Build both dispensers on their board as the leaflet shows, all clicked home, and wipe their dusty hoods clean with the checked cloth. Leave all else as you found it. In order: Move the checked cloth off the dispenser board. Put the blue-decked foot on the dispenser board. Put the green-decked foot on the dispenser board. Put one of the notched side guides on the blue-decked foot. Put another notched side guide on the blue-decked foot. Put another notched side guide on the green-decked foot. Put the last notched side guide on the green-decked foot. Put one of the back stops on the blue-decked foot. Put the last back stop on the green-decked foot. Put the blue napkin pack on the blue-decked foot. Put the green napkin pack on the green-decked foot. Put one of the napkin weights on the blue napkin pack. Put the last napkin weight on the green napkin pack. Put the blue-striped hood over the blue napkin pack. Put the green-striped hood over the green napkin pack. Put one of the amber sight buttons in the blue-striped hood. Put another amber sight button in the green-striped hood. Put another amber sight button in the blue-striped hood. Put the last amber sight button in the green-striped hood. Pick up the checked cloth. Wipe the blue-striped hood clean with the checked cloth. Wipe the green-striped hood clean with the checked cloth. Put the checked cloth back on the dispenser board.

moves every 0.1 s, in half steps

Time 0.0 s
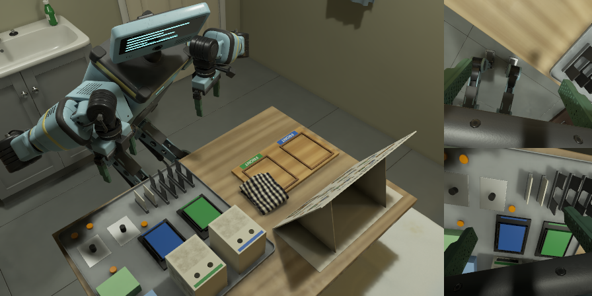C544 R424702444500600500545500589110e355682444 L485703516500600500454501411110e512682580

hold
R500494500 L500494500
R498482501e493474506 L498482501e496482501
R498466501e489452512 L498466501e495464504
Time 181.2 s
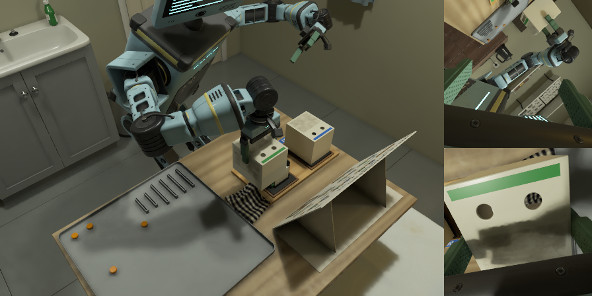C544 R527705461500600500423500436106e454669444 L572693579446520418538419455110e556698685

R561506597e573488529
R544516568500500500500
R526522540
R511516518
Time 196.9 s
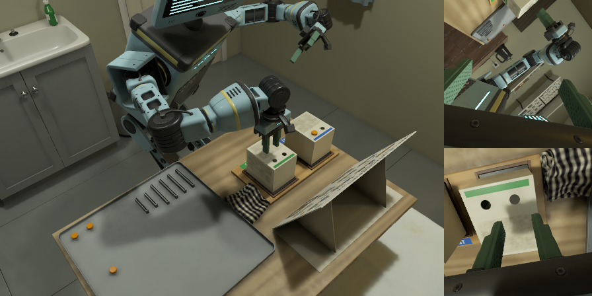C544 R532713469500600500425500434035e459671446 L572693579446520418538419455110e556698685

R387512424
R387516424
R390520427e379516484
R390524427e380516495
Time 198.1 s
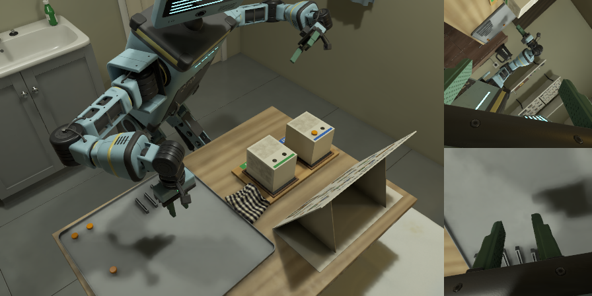C544 R464727424500600501425500434035e390682449 L572693579446520418538419455110e556698685

R389528425e443510533
R392528429e454512530
R392528429e463508525
R392526429e470504519
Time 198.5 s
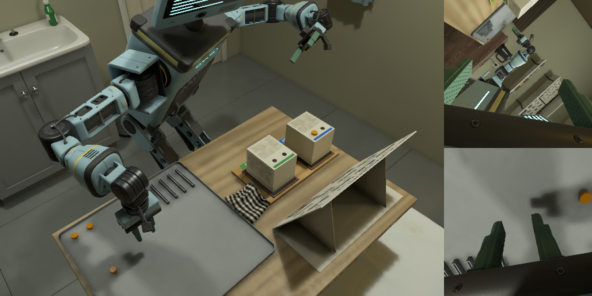C544 R438734406500600501425500434035e380683456 L572693579446520418538419455110e556698685

R398526433e481504514
R408524441
R433518455
R456510471
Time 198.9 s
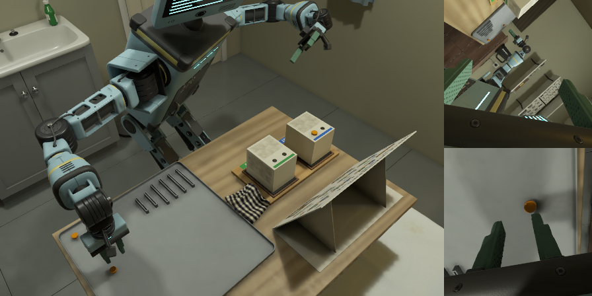C544 R419739393500600501425501434035e378684458 L572693579446520418538419455110e556698685

R479504485
hold
hold
hold
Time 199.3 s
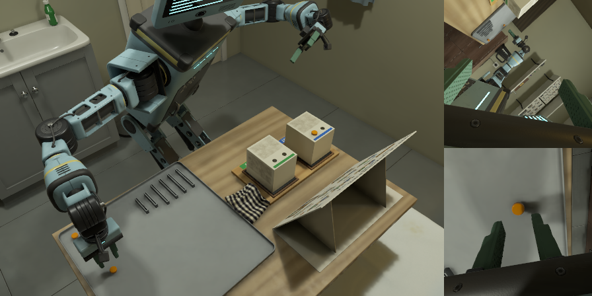C544 R417739391500600501425500434035e378684458 L572693579446520418538419455110e556698685

R501514502
R501528502
R499540502
R501544502
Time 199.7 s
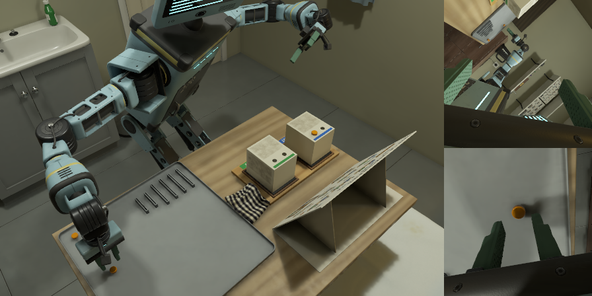C544 R417745392500600501425500434035e378684458 L572693579446520418538419455110e556698685

R501544502
R500538500
R500530500
R500520500
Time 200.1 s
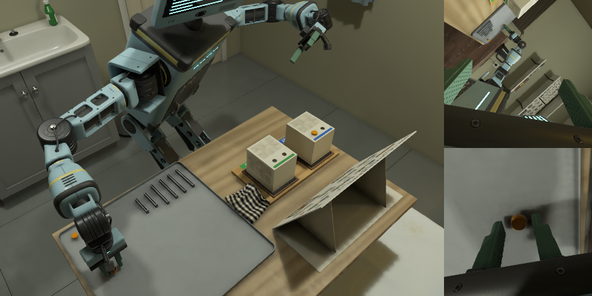C544 R417753392500600501425500434035e379684457 L572693579446520418538419455110e556698685

R500512500
R500506500
hold
hold
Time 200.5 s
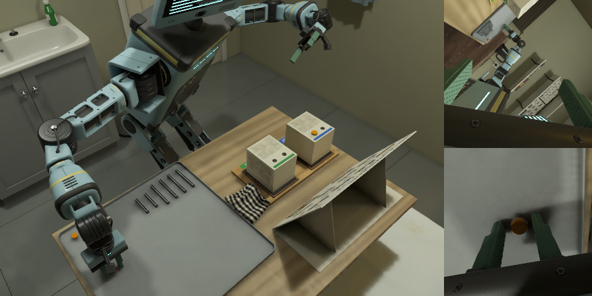C544 R417755392500600501425500434035e379684457 L572693579446520418538419455110e556698685

R500500500500500500475
hold
hold
hold
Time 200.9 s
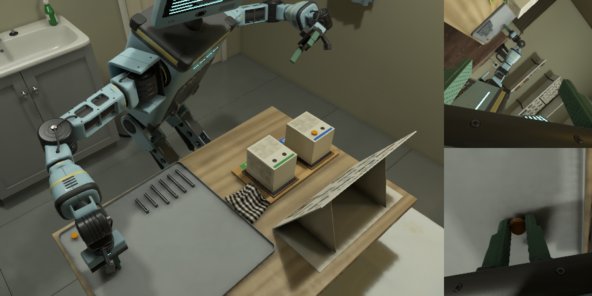C544 R417755392500600501425500434020e379684457 L572693579446520418538419455110e556698685

hold
hold
R505480503e494504502
R513460509e491506507
R536448523
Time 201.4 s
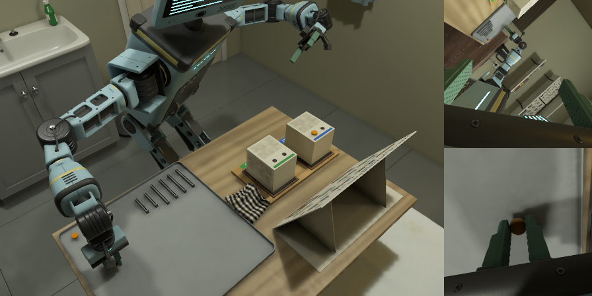C544 R419749393500600500425500434020e378684457 L572693579446520418538419455110e556698685

R563446538
R590452553
R607460563
R615464569
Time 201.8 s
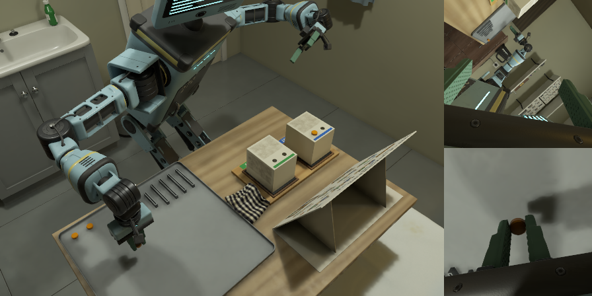C544 R438739405499600500425499434020e380683456 L572693579446520418538419455110e556698685

R616466571
R616466571
R616464571
R618464571
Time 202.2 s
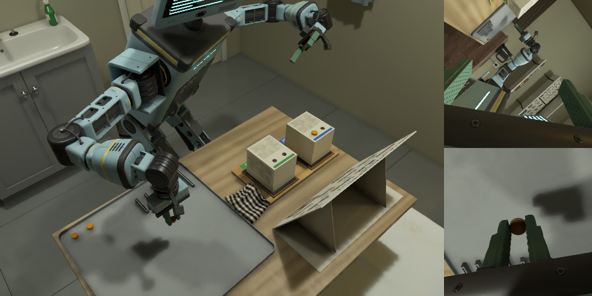C544 R460733419499600500425499434020e390682450 L572693579446520418538419455110e556698685

R618464571
R616466571e590484464 Le500498500
R616464571e597476468
R615462569
